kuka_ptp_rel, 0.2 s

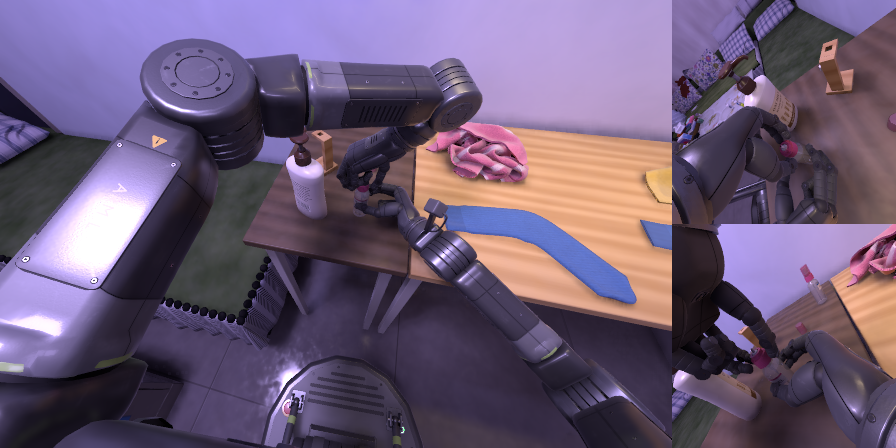R joints 35 30 -44 116 12 -36 109, 531 9 52, 25 93 -26, 97 -26 0, 29, tips 16 23 124, 24 67 125, 6 67 125, -10 43 56, -22 42 51. L joints 115 -4 -105 66 95 -116 155, 529 13 103, 0 0 -100, 0 -100 0, 32, tips 15 -24 125, 23 -70 126, 6 -70 125, -10 -40 66, -22 -39 60. Torso joints 170. Base. Camera 164 11 460, 57 11 -81, 14 -99 -3

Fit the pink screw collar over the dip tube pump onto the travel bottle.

R: GRIP(13.5)
L: GRIP(31.8)
